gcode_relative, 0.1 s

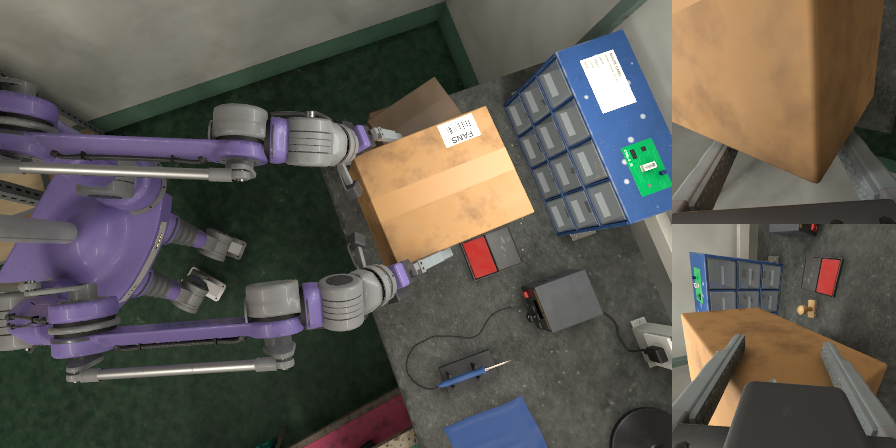R 651 290 363, 51 56 -66, -45 -48 -75, 80. L 475 447 361, 38 40 -83, -56 -61 -56, 80. Camera 507 193 1191, -5 10 -99, 90 43 0

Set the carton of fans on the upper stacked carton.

T1 G91 G1 X-7.9 Y12.6 Z0.0 A0.1 B-0.2 C-0.6 S80.0
T2 G91 G1 X-5.8 Y14.5 Z0.2 A0.0 B0.0 C-0.4 S80.0
